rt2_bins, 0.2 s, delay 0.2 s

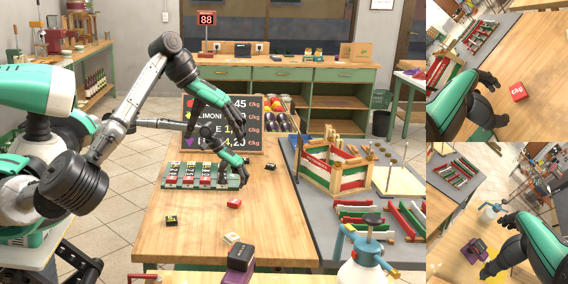R 516 -154 461, 0 0 -100, 100 0 0, 96, tips 15 -12 123, 21 106 124, 4 106 125, -13 107 122, -28 104 102. L 585 385 80, 1 1 -100, -95 32 -1, 57, tips 15 -11 124, 24 -83 125, 6 -83 125, -10 -40 66, -21 -39 59. Base. Camera 524 -1048 775, -1 94 -35, 100 2 2

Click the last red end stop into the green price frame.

0 128 128 128 128 128 128 0 128 128 128 128 128 128 128 128 128 128 128 128 128 128 128 130 123 127 127 129 125 102 128 128 128 128 128 128 128 128 128 128 128 128 128 128 128 128 128 128
